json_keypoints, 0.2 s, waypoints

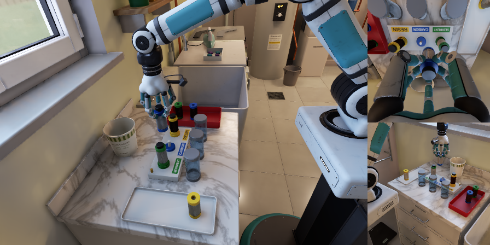R 658 -63 245, 0 0 -100, 87 50 0, 32, tips 0 -25 145, 24 -7 146, 15 19 146, -14 19 145, -22 -7 146. Base. Camera 479 557 650, 12 -80 -59, -99 -9 -8
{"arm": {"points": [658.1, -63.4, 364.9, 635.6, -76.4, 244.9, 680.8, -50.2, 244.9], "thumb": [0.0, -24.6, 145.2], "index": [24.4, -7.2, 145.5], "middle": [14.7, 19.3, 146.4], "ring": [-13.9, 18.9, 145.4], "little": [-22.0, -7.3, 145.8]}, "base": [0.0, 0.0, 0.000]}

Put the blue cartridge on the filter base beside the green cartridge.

{"arm": {"points": [653.3, -93.0, 326.0, 637.0, -102.1, 206.0, 669.3, -83.3, 206.0], "thumb": [0.0, 5.3, 125.3], "index": [-15.6, 3.8, 114.5], "middle": [-13.1, -15.9, 112.3], "ring": [11.7, -13.5, 114.4], "little": [18.1, 6.7, 112.8]}, "base": [0.6, 0.4, -0.001]}
